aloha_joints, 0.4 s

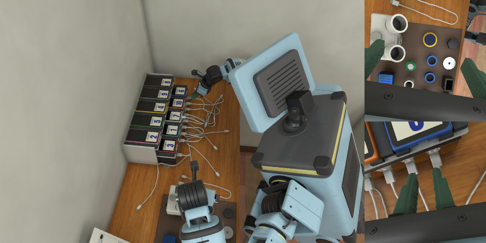R joints 108 47 -74 96 64 -70 36, 651 -248 70, 50 12 -85, 23 -97 -1, 22. L joints 148 87 -76 125 129 -99 -26, 335 335 279, 11 -40 -91, -97 -25 0, 110. Torso joints 339. Base. Camera 181 655 1125, 33 -53 -78, -88 -47 -5
[2.587, 1.515, -1.334, 2.178, 2.244, -1.734, -0.448, 1.00, 1.880, 0.829, -1.297, 1.681, 1.110, -1.226, 0.629, 0.20, 0.339, 0.000, 0.000, 0.000]

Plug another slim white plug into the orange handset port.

[2.587, 1.515, -1.334, 2.178, 2.244, -1.734, -0.448, 1.00, 1.886, 0.858, -1.274, 1.624, 1.044, -1.306, 0.804, 0.20, 0.339, 0.000, 0.000, 0.001]
